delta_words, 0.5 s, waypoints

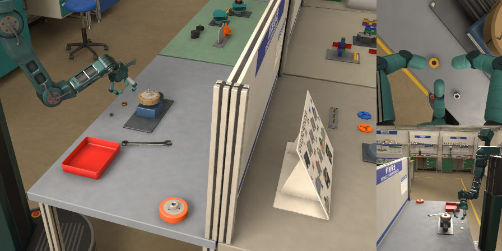R -275 967 1757, 28 92 26, 3 26 -96, 42, tips 0 -29 137, 25 15 136, -25 14 137. Base. Camera 1059, 1 55 83, 100 -2 0

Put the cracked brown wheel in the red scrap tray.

R right 73 up 96 near 46 tipaway 7 cw 2 tipright 15 open 1t500500500i499500500m500500500 B500500500
